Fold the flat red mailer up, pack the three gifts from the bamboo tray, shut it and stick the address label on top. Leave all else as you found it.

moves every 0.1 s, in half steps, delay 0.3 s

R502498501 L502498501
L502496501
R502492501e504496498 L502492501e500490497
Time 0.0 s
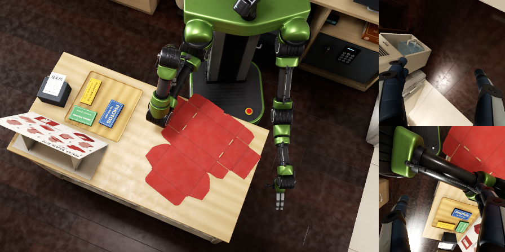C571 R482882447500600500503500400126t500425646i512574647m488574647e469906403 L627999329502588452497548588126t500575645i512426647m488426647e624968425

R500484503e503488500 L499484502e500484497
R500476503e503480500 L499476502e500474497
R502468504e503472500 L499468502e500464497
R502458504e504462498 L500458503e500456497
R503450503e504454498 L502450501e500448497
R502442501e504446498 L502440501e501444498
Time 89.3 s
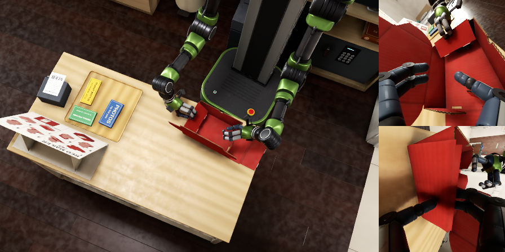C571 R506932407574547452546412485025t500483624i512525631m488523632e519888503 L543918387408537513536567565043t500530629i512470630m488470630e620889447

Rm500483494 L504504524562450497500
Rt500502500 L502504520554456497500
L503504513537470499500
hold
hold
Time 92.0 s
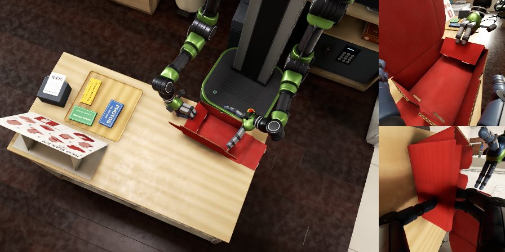C571 R506932407574547452546412485025t500483624i512525631m488523632e519888503 L544920392409540491497516599126t500602628i512399629m488398629e626893460

L481544495
L488548498
L494542501
L499530502
hold
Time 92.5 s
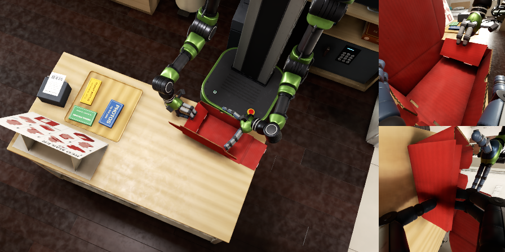C571 R506932407574547452546412485025t500483624i512525631m488523632e519888503 L541923391406534492498517599126t500603627i512399629m488398629e625892458

L498510499
hold
L497506497
hold
Li500504502m500504502
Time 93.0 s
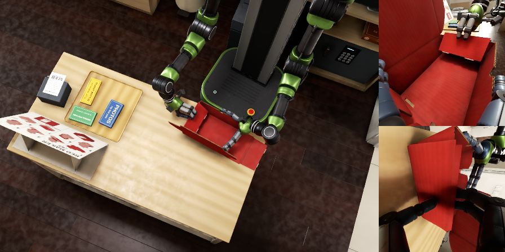C571 R506932407574547452546412485025t500483624i512525631m488523632e519888503 L541928392406534493499516599126t500603627i512399629m488398629e625892457

R502512501 L498506499i500513508m500513508
R502508501 L500508500i500513509
R502504501 L501510498i500513508m500512507
R502500501 L504510498i500511507m500510506
R502500501 L504510498i500513508m500513509
L505510497i500509506m500511507
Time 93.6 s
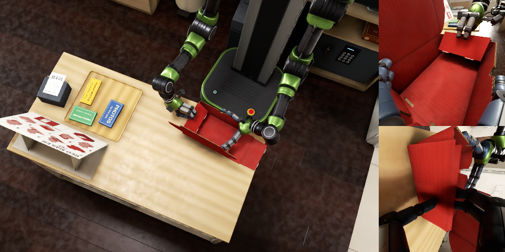C571 R506932407574547452546412485025t500482625i512525631m488523632e519888503 L541929392406535493499516599126t500603627i512406634m488405634e625892457

L507508498t500496504i500501500m500501500
Rt500503499i500489495m500488494 L508508499
Rt500503500 L508508499
L508508499t500497502m500497498
Ri500490496 L510506498
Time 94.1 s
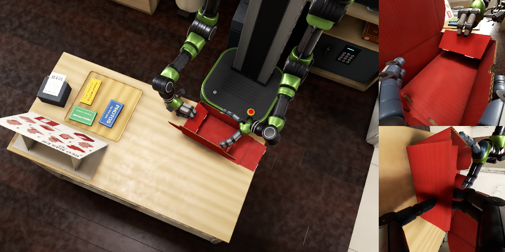C571 R506931407574547452546413484024t500480625i512522631m488520632e519888503 L542930392407535493498516599126t500603627i512422645m488421644e625892457

L510502498
L510500498
Rt500502500m500489495 L508498499t500498502i500501501m500501501
L508498496499500502500
L507496495m500502501
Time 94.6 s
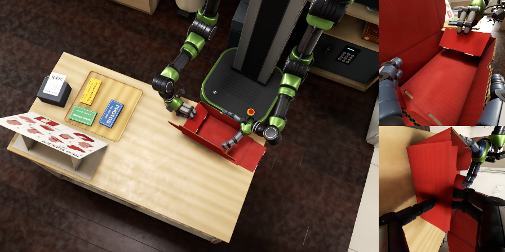C571 R506931407574547452546413484024t500480625i512522631m488519632e519888503 L543931391406535492498516599126t500599630i512419642m488417641e625892458

L505496494t500498501i500501501
L505496494
hold
Lt500498501i500502501m500501501
Lm500502501
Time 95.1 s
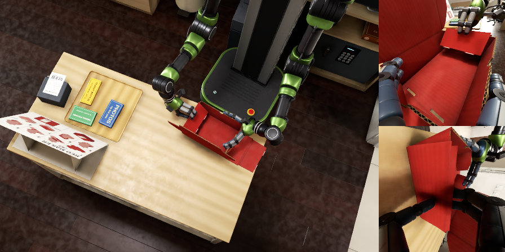C571 R506931407574547452546413484024t500480625i512522632m488519632e519888504 L545930391406534492498517599126t500597632i512420643m488419642e626892458

L500500500t500498501i500503501
Lt500498501m500502501
Lt500498501i500502501
Lt500498501i500502501m500502501
Lt500497502i500503502m500503502
Lt500495503i500505503m500505503
hold
R500500500500500500500 Lt500493504i500506502m500506503
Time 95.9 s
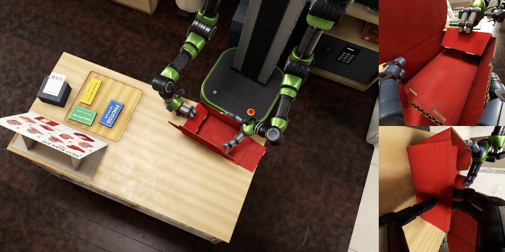C571 R506931407574547452546413484024t500480625i512522632m488519632e519888504 L545930390406534492498517599126t500592634i512424645m488422643e626892457

hold
Li500503501
Lm500502501
Lt500497502i500501501
hold
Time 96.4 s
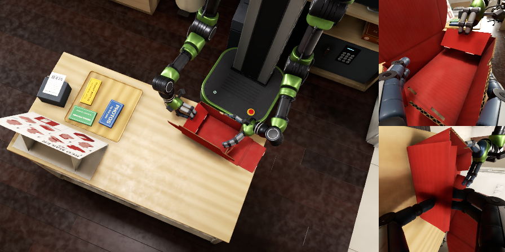C571 R506931407573548452546413484024t500479625i512521631m488519632e519888503 L545930390406534492498517599126t500587637i512431648m488429647e626892457

R502502504 Li500501500
R503504505498498496500 L502498501
R503506505 Lt500497502
Ri500492496
Rt500502500 Lm500501501
Lt500497502i500501500
Lt500497502
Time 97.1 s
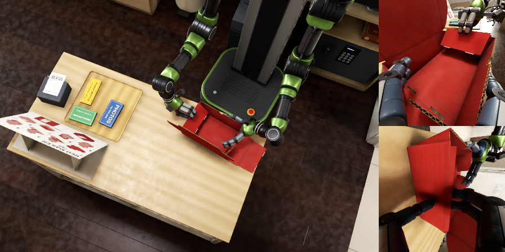C571 R506931407574547452546413484024t500479626i512521632m488518632e519888504 L545930390406534492498517599126t500586638i512433648m488430648e626892457

hold
Lt500496502m500501500
Lm500501500
Lm500501500
hold
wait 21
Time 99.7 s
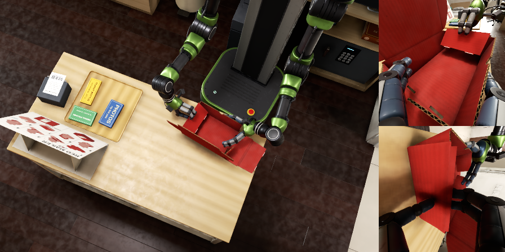C571 R506931407574547452546412484024t500479625i512521632m488518632e519888504 L545930390406534493498517599126t500585639i512434648m488432649e626892457

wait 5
L514448501497494500500m500499499
L532402502501486498500t500503499i500489496m500489496
L547388497515478497500t500513492i500474487m500475487
L553408492535472492500t500518488i500466481m500469482
Rt500504499i500492496 L552440483554468490500t500515489m500475484
L549462481566466489500
R505506504498500499500 L546474481573464487500
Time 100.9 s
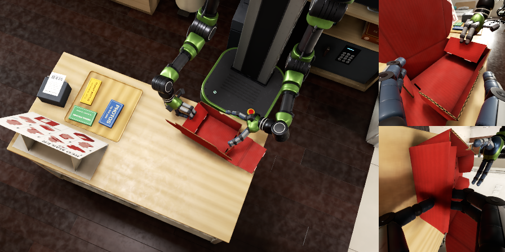C571 R505931407574547452545412484023t500479626i512521631m488518631e519888504 L550918390408536486491514599126t500591636i512418642m488417642e628893462

L545480480574464485500i500498498
L544482481574464485500
L545484480574464485500
L544484481574462485500
L545484480574462485500
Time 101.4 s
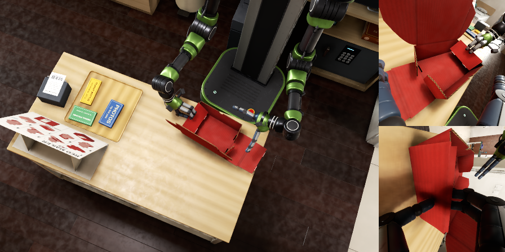C571 R506931407574547451545412485023t500479625i512521631m488518631e519888504 L559911385415550485467473591126t500603627i512398629m488398629e629893463

L543484479574462485500
L543486479575464487500
L543490476575464487500
L541494474575464487500
L537504471574462485500
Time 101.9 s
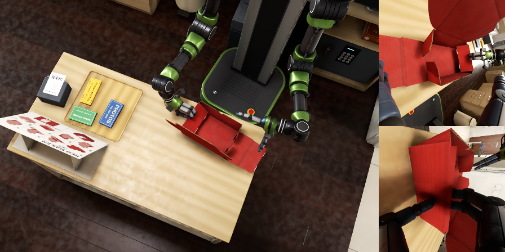C571 R506931407574547451545412485023t500479625i512521631m488518631e519888504 L567909382423563492446442561126t500603627i512398629m488398629e630893461

L530512470574462485500
L518520471574462485500
L509526474574462485500
L499532479574462485500
L494534479573462487500
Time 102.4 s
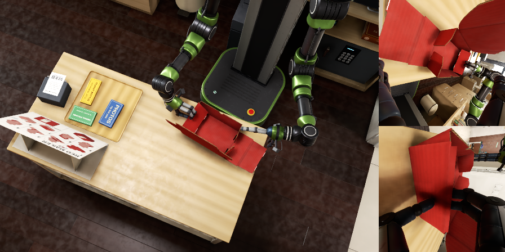C571 R506931407574547451545412485023t500479625i512521631m488518631e519888504 L576909376430571510429429506126t500603627i512398629m488398629e631892456

L490536484574462488500
L487534484573462487500
L484534487574462485500
L483536489574462485500
L476540491571464486500
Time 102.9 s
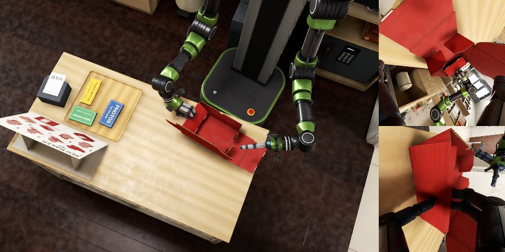C571 R506931407574547451545412485023t500479625i512521631m488518631e519888504 L575915372432567528429446455126t500603627i512398629m488398629e630891451

L467546496564466488500
L437564511546476491500
L413578525
L422566526510494498500
L449540518
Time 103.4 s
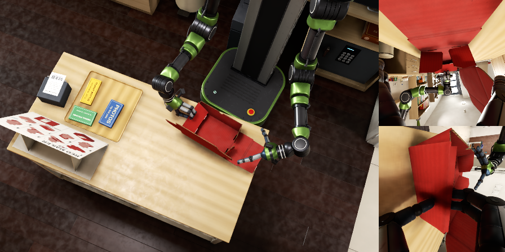C571 R506931407574547451545412485023t500479625i512521631m488518631e519888504 L571923370429556542440483422126t500603627i512398629m488398629e629890447

L480516509
hold
hold
hold
hold
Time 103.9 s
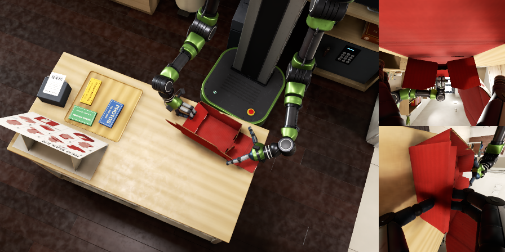C571 R506931407574547451545412485023t500479625i512521631m488518631e519888504 L559932373428554543444490418126t500603627i512398629m488398629e626890448

hold
L502498501
L502496501
hold
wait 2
R507506501 L499498502
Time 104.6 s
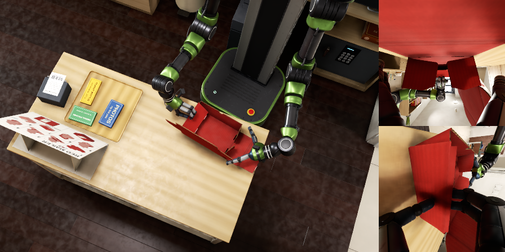C571 R506931407574547451545412485023t500479625i512521631m488518631e519888504 L559933374428554543444490418126t500603627i512398629m488398629e626890448

R510506500 L494498501500502500500
R513506497 L489500504
R513506497 L481506510
L475510515
L471514520
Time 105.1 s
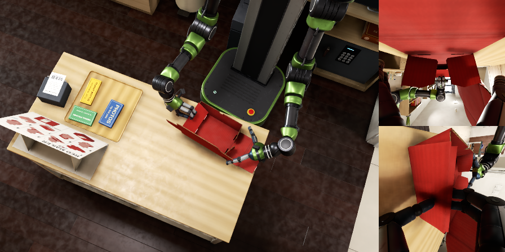C571 R506931407574547451545412485023t500479625i512521631m488518631e519888504 L559932374428554543444490418126t500603627i512398629m488398629e626890448

L469512519
L472510518
L481506513
hold
hold
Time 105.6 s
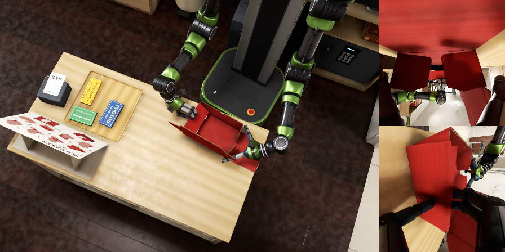C571 R507931406574547452546412485024t500479625i512521631m488519632e520888504 L554934377428554543443490419126t500603627i512398629m488398629e625890449

Lm500501500
hold
hold
L503498505500496500500t500491506i500510506
L505498509500494500500t500487509i500513509
L508496512i500513509
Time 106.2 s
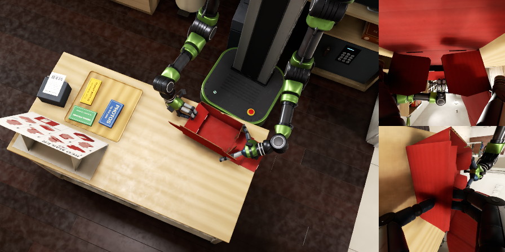C571 R507931406574547452546412485024t500479625i512521631m488519632e520888504 L552935378428554543443490419126t500603627i512398629m488397628e625890450

L509498515500494500500t500502498i500511507
L507496511
hold
Li500508505
L499496504
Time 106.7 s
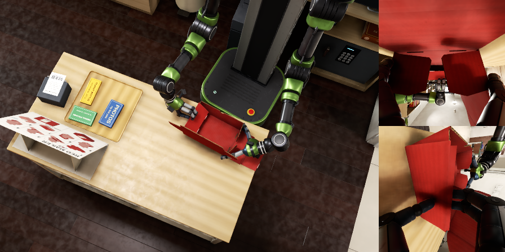C571 R507931406574547452546412485023t500479625i512521631m488519632e520888504 L553935379427555541445490417126t500595633i512408636m488398629e626891453

hold
L499496502t500499500i500506503
Lt500494504i500509504m500504503
Lt500487508i500514507m500509507
Lt500493505i500510505m500506504
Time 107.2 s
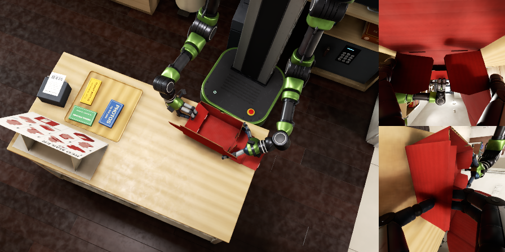C571 R507931406574547452546412485023t500479625i512521631m488518632e520888504 L554934379427555541446490417126t500597631i512411638m488399629e626891454

Lt500496502i500507504m500503502
Lt500499501i500506503m500504502
L496500505t500498501m500504503
Li500505503
hold
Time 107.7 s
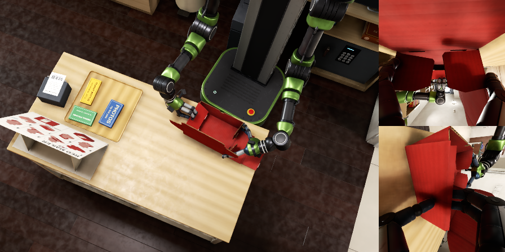C571 R507931406574547452546412485023t500479625i512521631m488518632e520888504 L554934379427555541446489417126t500591635i512416640m488402632e626891454

hold
Lm500505503
R504504501i500491497
Rt500502500i500496499m500495498 Li500504502
R508502499t500499500i500500501m500500501 Lt500497502
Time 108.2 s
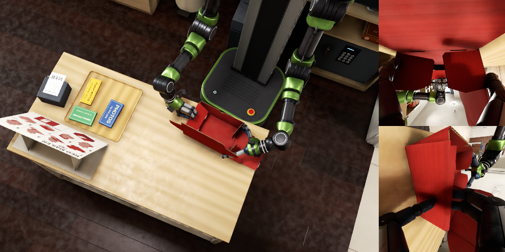C571 R507931406574547452546412485023t500479625i512521631m488518632e520888504 L554934379427555541446490417126t500592634i512416641m488402632e626891454

R508500499i500501500m500501500
Lm500505504
Rm500499499
hold
Ri500498499
Rm500497499
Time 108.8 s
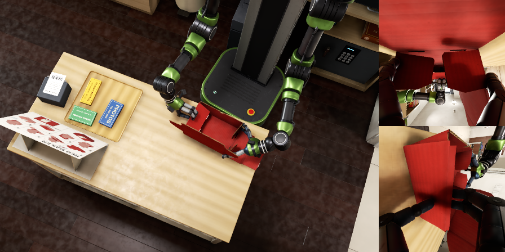C571 R507931406574546452545412485027t500478624i512523631m488521632e520888504 L554934379427555541446490417126t500591635i512416641m488403632e626891454

Ri500497499
Rt500501501
Rm500496499
Ri500496499
Lt500499501i500500501
Rt500501502m500495499 Lt500506497i500500501m500509507
Ri500496499 Lt500505498i500501500
Rm500495498
Rt500501501i500495498 Lt500504498
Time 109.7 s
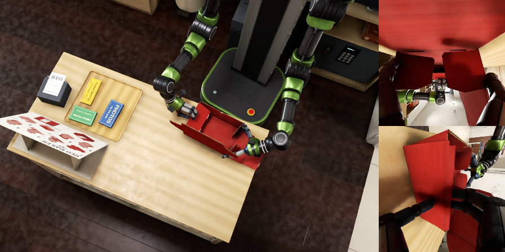C571 R507931406574546452545412485027t500478624i512523631m488521632e520888504 L554934379427555541446490417126t500591635i512416641m488403633e626891454

Lt500505496
Lt500505496
Rm500494498
Ri500495498m500494497
hold
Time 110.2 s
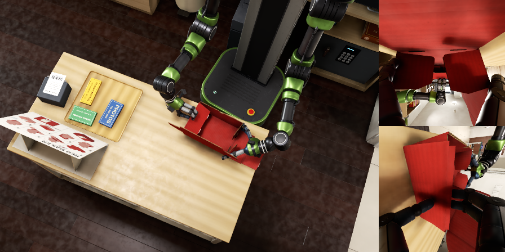C571 R507931406574547452545412485026t500478625i512523631m488520633e520888504 L554934379427555541445490417126t500600630i512416641m488404634e626891454

Ri500494498m500494497
Ri500494497
Rm500494497
hold
hold
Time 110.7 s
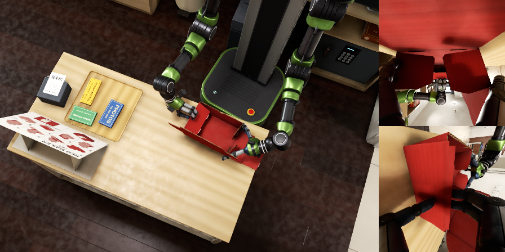C571 R507931406574547452546412485026t500478625i512522631m488520632e520888504 L554934379427555541445490417126t500603628i512416641m488404634e626891453

Rm500493496
Rt500502500 Lt500497502m500500501
Ri500494497 Lt500486511
Lt500477515m500499500
Lt500482512m500502502
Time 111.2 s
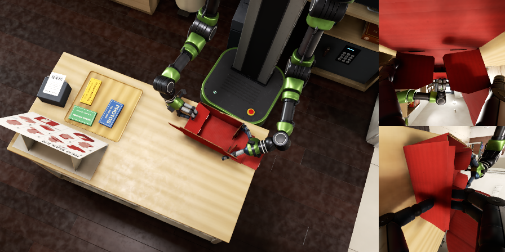C571 R507931406574547452546412485026t500478625i512522631m488520632e520888504 L554934379427555541445490417126t500603628i512416641m488404634e626891453

Rm500493497 Lt500476513m500507505
R506502499 Lt500475511
Lt500475510
Lt500474508
Lt500476505
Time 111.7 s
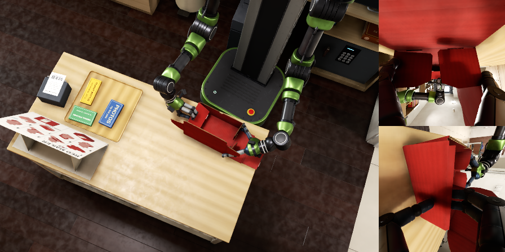C571 R507931406574547452546412485025t500478625i512521631m488519632e520888504 L555934379426554540447489416126t500582642i512416641m488403634e626892454

Lm500506504
Rt500502501
Rt500502501 Lt500492500
Ri500497499 Lt500490500m500503502
Lt500488500m500504502
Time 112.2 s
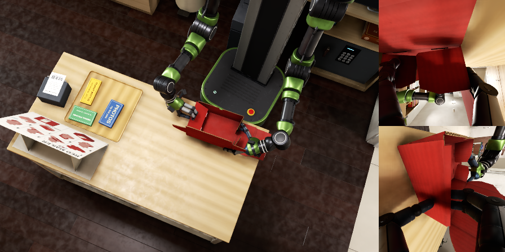C571 R507931406574547452546412485024t500478625i512520629m488519632e520888504 L554934379426554540447489416124t500553650i512416641m488407636e626892454

Ri500497500 Lt500488500m500504502
Lt500488500
Rt500502500i500498500 Lt500488499
Ri500498500 Lt500488498
Rm500492496 Lt500490498
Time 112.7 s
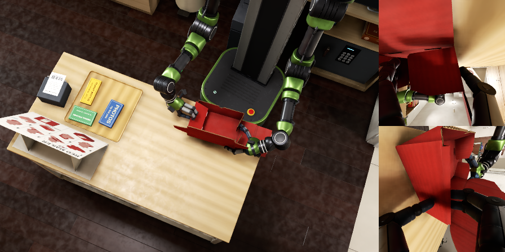C571 R508931406574547452546412485025t500479626i512520630m488520632e520888504 L554934379426554540446490416110t500542650i512416641m488411639e626892454

Lt500493499
Rt500502499i500498500m500491496
hold
Ri500499500
hold
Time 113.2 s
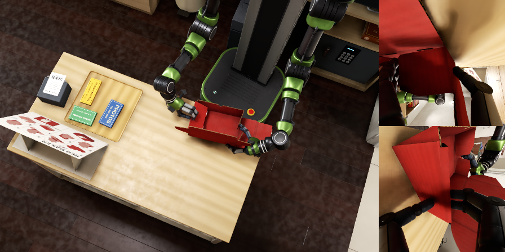C571 R508931406574546452545412485025t500479626i512520630m488520632e520888504 L554934379427554540446490416099t500530649i512416641m488412639e626892454

R502504501 L502500501
Rm500490495e498488496 Le498488496
Ri500499500e498478496 Le498478493
Re497468495 Le498468490
Re497460495 Le498460490
Rt500501499m500489495e495452493 L500502503e497452487
Ri500500501e496446492 Le497446485
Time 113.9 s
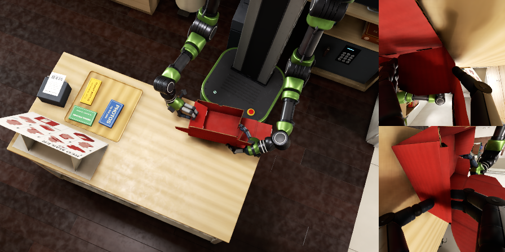C571 R508931406574546452545412486025t500479625i512521630m488520632e520887504 L554934379427554541446490416098t500529649i512416641m488412639e626890454

Re495442491 Le494440482
Rm500489495e493440489 Le494440479
Rt500502500e492440488 L500498500e495438478
Re491442485 Le493442477
Ri500499499m500488495e491446485 Le495446478
